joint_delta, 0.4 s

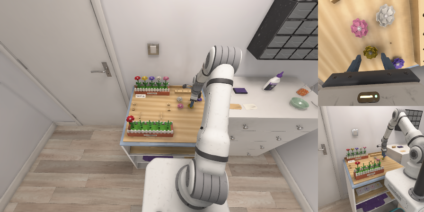R joints 9 49 95 0 36 -83, 625 -94 73, -1 0 -100, 96 -29 -1, 60. Torso joints 587. Base. Head 2 51. Camera -1 153 793, 63 2 -78, 3 -100 0

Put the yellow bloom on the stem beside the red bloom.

R500532498500470505500 B500500500 E499500
